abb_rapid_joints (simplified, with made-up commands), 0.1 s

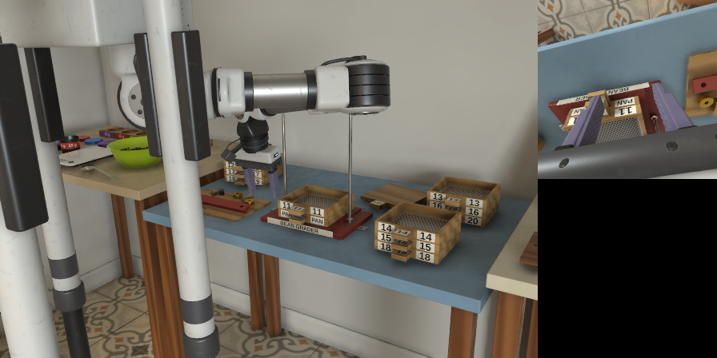R joints 62 91 -104 135 70 -78 80, 614 21 116, 18 -2 -98, 8 100 0, 60. Torso joints 671. Base. Camera -428 -625 535, 82 49 -30, 51 -86 -4
MoveAbsJ [62.2,90.8,-104.3,134.8,69.6,-77.6,80.4], v10, fine, tool0;
g_MoveTo 60.3;
Set_torso [670.8];
Set_base [0.0,0.0,0.0];

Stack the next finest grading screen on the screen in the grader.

MoveAbsJ [61.0,90.7,-103.9,133.8,70.0,-77.8,80.5], v50, fine, tool0;
